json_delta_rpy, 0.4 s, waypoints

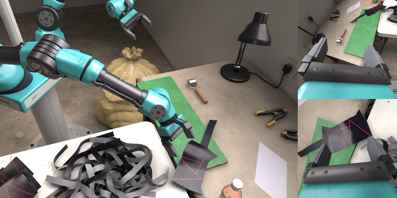R 900 -208 126, 60 -16 -78, -31 -95 -5, 94. L 530 259 282, 89 -34 -29, -44 -79 -43, 94. Camera 984 -768 858, -27 68 -68, 92 38 2

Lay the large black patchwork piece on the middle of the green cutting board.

{"right": {"position": {"x": 40.6, "y": 15.1, "z": -15.1}, "rotation": {"roll": -2.5, "pitch": 0.0, "yaw": -5.8}}, "left": {"position": {"x": -0.1, "y": 0.1, "z": 0.0}, "rotation": {"roll": 0.0, "pitch": 0.0, "yaw": -0.1}}}
